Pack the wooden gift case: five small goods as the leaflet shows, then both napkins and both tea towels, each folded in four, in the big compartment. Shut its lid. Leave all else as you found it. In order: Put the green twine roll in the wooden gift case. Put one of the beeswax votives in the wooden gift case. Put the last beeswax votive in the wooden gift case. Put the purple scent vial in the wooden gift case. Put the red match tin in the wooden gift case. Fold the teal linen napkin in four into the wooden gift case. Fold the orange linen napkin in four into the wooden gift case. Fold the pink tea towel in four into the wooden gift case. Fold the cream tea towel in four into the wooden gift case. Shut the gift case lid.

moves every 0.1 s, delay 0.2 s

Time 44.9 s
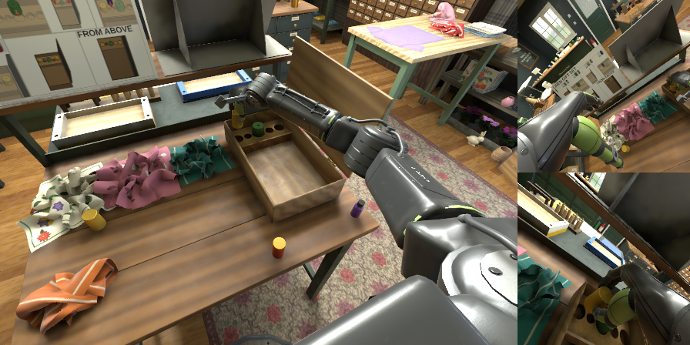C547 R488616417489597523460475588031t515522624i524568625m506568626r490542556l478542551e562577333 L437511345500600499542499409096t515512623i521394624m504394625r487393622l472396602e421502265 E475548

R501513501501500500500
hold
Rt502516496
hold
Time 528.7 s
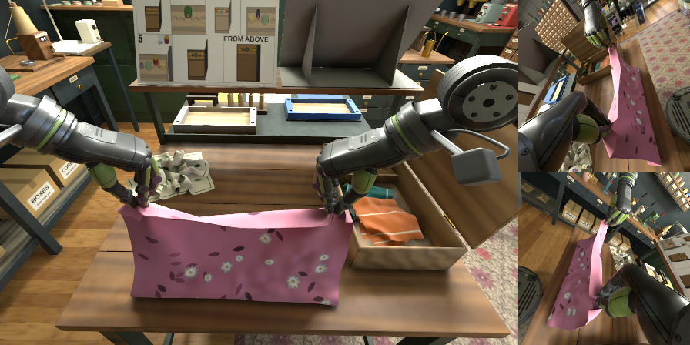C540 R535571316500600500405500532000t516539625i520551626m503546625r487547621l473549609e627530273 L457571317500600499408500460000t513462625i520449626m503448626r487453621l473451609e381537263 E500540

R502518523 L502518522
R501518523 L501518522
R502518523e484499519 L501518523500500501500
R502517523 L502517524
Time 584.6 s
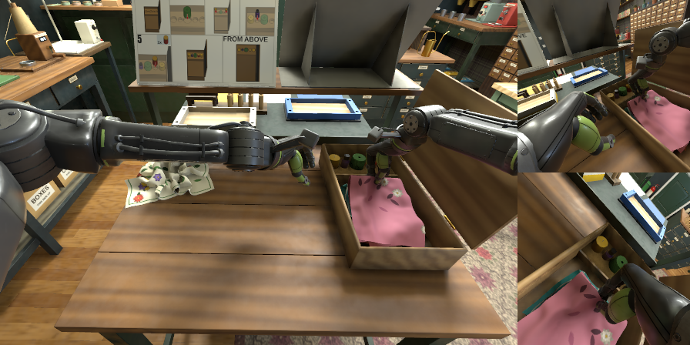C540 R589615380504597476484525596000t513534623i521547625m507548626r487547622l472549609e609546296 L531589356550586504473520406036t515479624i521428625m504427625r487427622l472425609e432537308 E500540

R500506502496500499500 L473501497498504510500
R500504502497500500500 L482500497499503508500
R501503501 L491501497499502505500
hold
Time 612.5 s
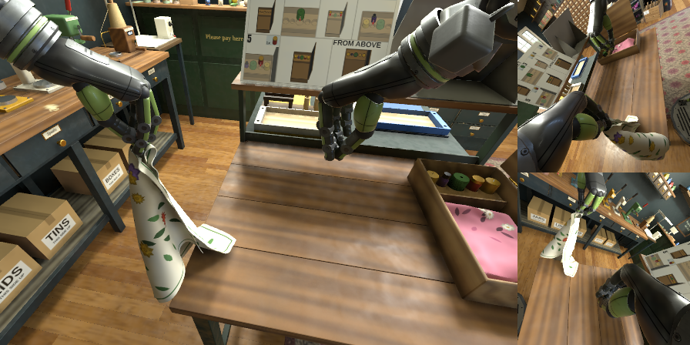C540 R533547321501600500426500567000t513543623i522551626m504550626r488551622l472553609e625520274 L461547321500600500410500456000t514446621i522453624m501446628r487453622l472451609e391526270 E500540

hold
hold
hold
hold
hold
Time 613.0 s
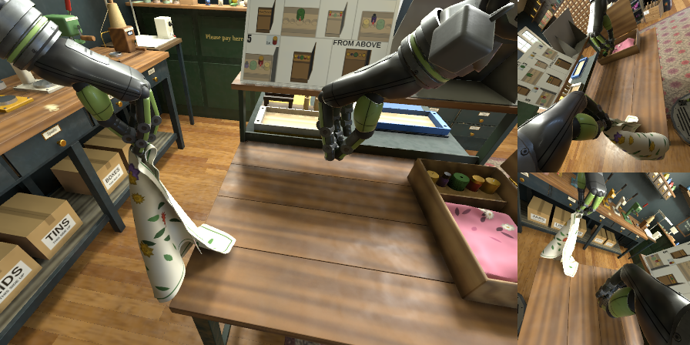C540 R533547321501600500426500567000t513543623i522551626m504550626r488551622l472553609e625520274 L461547321500600500410500456000t514446621i522453624m501446628r487453622l472451609e391526270 E500540

hold
hold
hold
hold
hold
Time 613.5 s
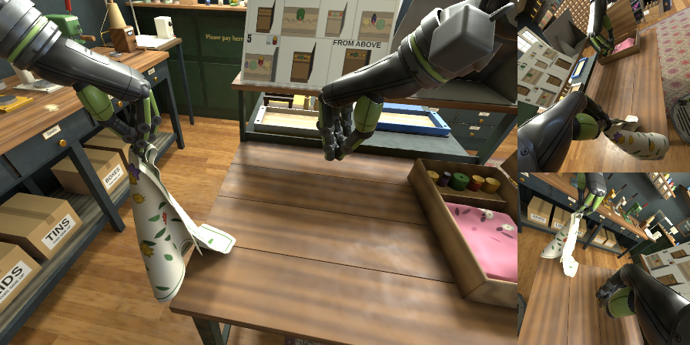C540 R533547321501600500426500567000t513543623i522551626m504550626r488551622l472553609e625520274 L461547321500600500410500456000t514446621i522453624m501446628r487453622l472451609e391526270 E500540

hold
hold
hold
Ri500497499
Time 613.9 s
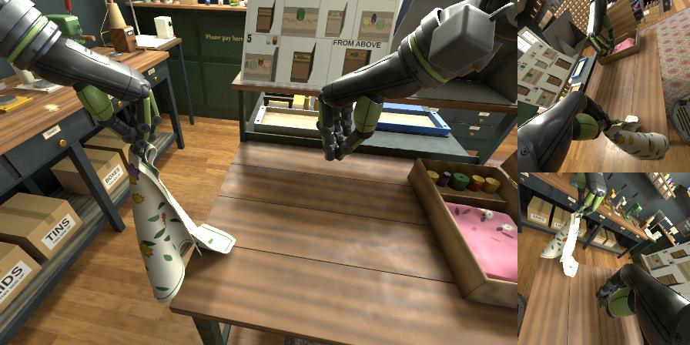C540 R533547321501600500426500567000t513543623i522551626m504550626r488551622l472553609e625520274 L461547321500600500410500456000t514446620i522453624m501446628r487453622l472451609e391526270 E500540

hold
hold
Ri499498499
hold
hold
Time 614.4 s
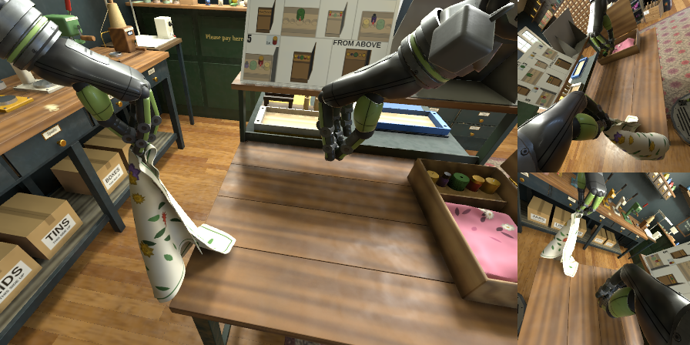C540 R533547321501600500426500567000t513543623i522550626m504550626r488551622l472553609e625520274 L461547321500600500410500456000t514446620i522453624m501446628r487453622l472451609e391526270 E500540

hold
hold
hold
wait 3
Rt499502499
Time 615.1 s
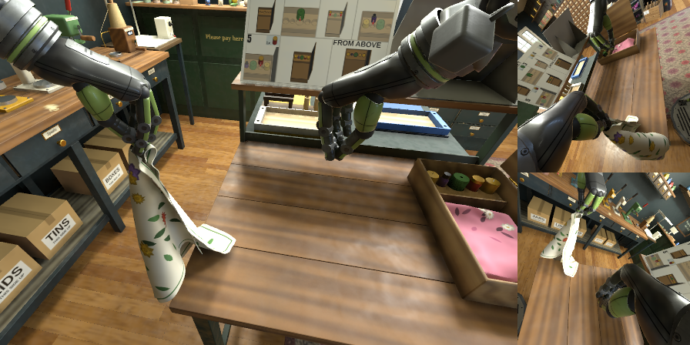C540 R533547321501600500426500567000t513543623i521551626m504550626r488551622l472553609e625520274 L461547321500600500410500456000t514446620i522453624m501446628r487453622l472451609e391526270 E500540

hold
hold
hold
hold
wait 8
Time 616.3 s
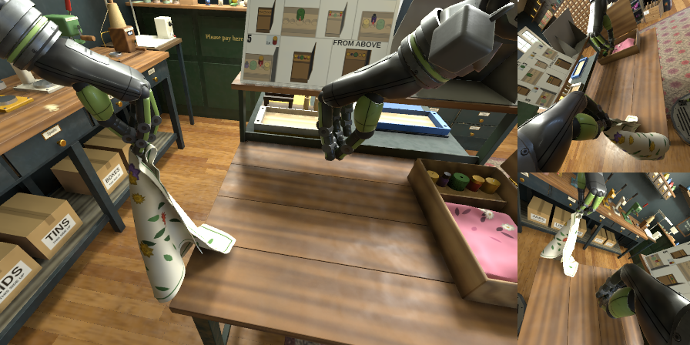C540 R533547321501600500426500567000t513543622i521551626m504550626r488551622l472553609e625520274 L461547321500600500410500456000t514446620i522453624m501446628r487453622l472451609e391526270 E500540

hold
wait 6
Rt500502500
hold
hold
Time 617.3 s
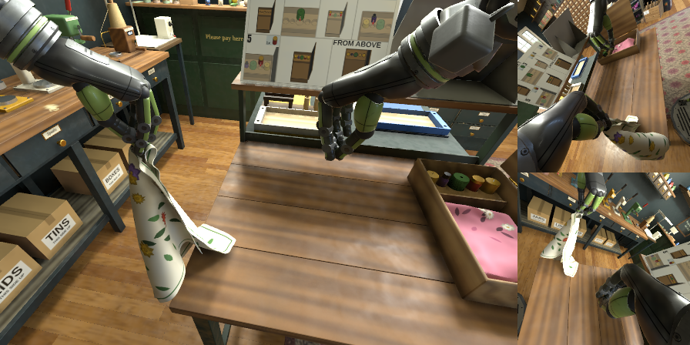C540 R533547321501600500426500567000t513543622i521551626m504550626r488551622l472553609e625520274 L461547321500600500410500456000t514446620i522453624m501446628r487453622l472451609e391526270 E500540

Rt500502499
hold
hold
hold
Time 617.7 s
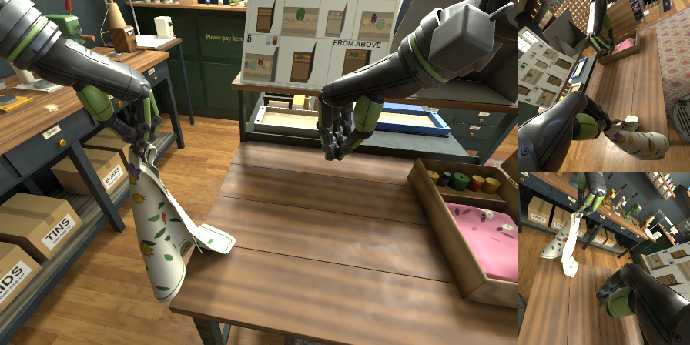C540 R533547321501600500426500567000t513543623i521551626m504551626r488551622l472553609e625520274 L461547321500600500410500456000t514446620i522453624m501446628r487453622l472451609e391526270 E500540

hold
hold
hold
hold
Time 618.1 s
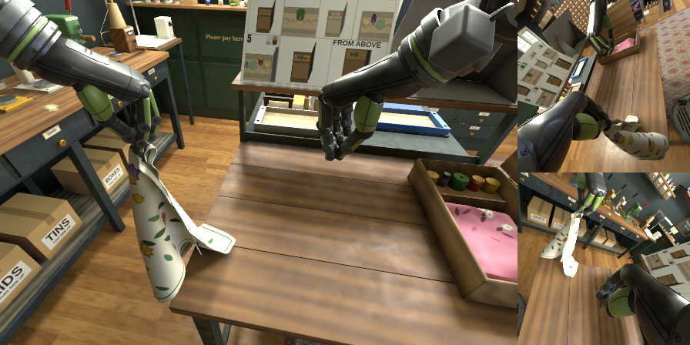C540 R533547321501600500426500567000t513543623i521551626m504551626r488551622l472553609e625520274 L461547321500600500410500456000t513446620i522453624m501446628r487453622l472451609e391526270 E500540

hold
hold
hold
hold
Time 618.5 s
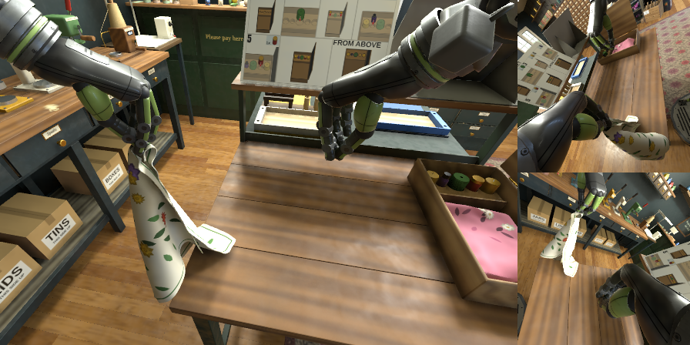C540 R533547321501600500426500567000t513543623i521551626m504551626r488551622l472553609e625520274 L461547321500600500410500456000t513446620i522453624m501446628r487453622l472451609e391526270 E500540

hold
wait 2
Ri500497499
hold
hold
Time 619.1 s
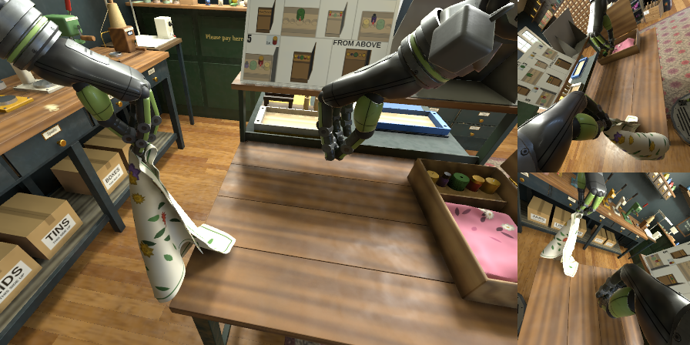C540 R533547321501600500426500567000t513543623i521551626m504551626r488551622l472553609e625520274 L461547321500600500410500456000t514446620i522453624m501446628r487453622l472451609e391526270 E500540

hold
hold
hold
hold
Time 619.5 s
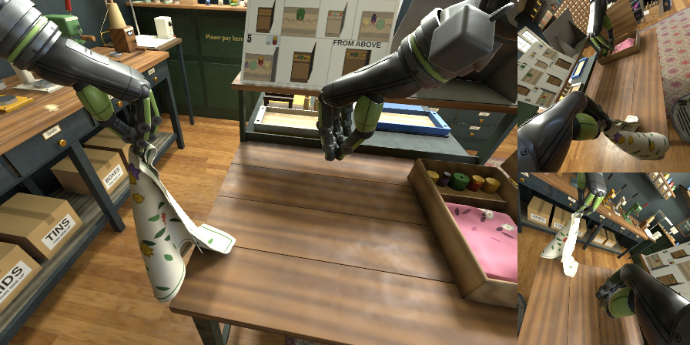C540 R533547321501600500426500567000t513543623i522551625m504551626r488551622l472553609e625520274 L461547321500600500410500456000t513446620i522453624m501446628r487453622l472451609e391526270 E500540

hold
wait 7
Ri499497499
R501502500i499498499e483484510
R498508502500498500500t500495501i500504501m500505500r499507501l499506501
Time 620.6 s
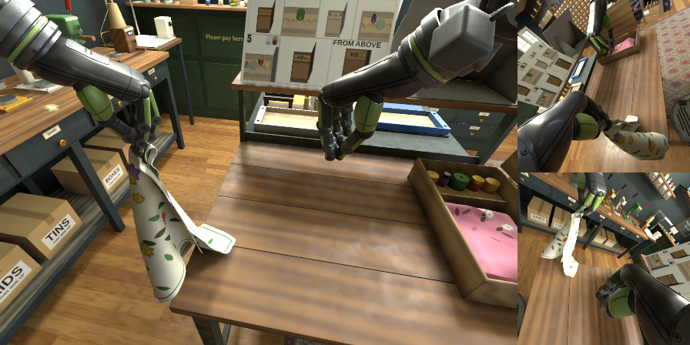C540 R533547321501600500426500567000t513543623i522551625m504551626r488551622l472553609e625520274 L461547321500600500410500456000t513446620i522453624m501446628r487453622l472451609e391526270 E500540

R494516504500495500500t500481502i501517502m499520503r499517501l499515501
R490527508500492500500t500474501i501522500m499522501r500520500l500523500
R486535511500490500500t500478500i499520499m500519499r501520499l501516500
R484539512500489501500t501488500i499512499r501511499l501510499
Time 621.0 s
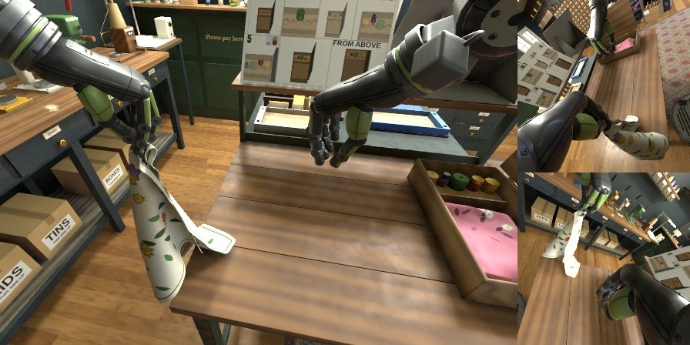C540 R530552322501600500423500563015t513532624i522561627m503563628r487563623l471563610e624520276 L461547321500600500410500456000t513446620i522453624m501446628r487453622l472451609e391526270 E500540

R484539511500489501500r500506499l501506499e473504531
R484538511500489500500t501499500e471504531
R484538511500489500500e469507532
R484539512500489501500e468511532 Li498511495
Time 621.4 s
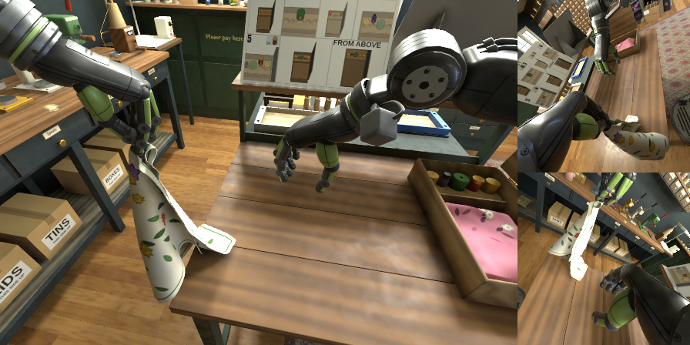C540 R523568327501600500413501550047t513515624i521576626m504577626r487577621l472579609e620526284 L461547321500600500410500456000t513446620i522453624m501446628r487453622l472451609e391526270 E500540

R484538512501489501500t501500500
R483537511501489501500t501501500m500501499
R481537510500489500500
R478536509500488500500
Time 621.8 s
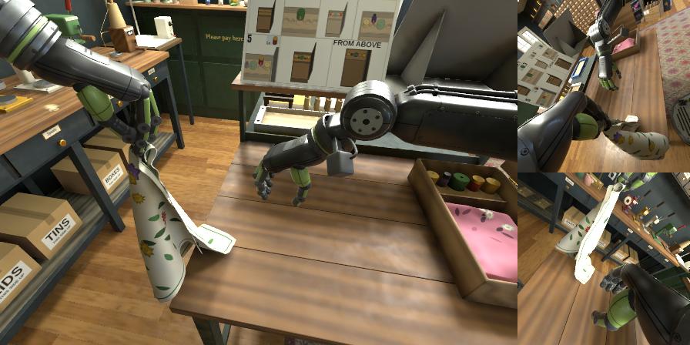C540 R515585332500600500406500535046t514516624i521577626m504577626r487578621l473580609e614533293 L461547321500600500410500456000t513446620i521452624m501446628r487453622l472451609e391526270 E500540

R476534509501488500500e458516527
R474533508501488501500e454517526
R473532507500488501500e451518524
R472532506500488500500
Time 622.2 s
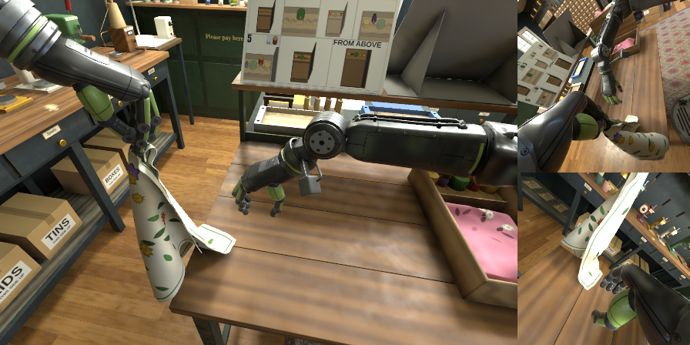C540 R505600337501600500402501518046t515516624i521577626m504578625r487578621l473580609e604543302 L461547321500600500410500456000t513446620i521452624m501446628r487453622l472451609e391526270 E500540

R472531506501488500500
R471530504501490500500
R472529501500493500500
R477524498500495500500
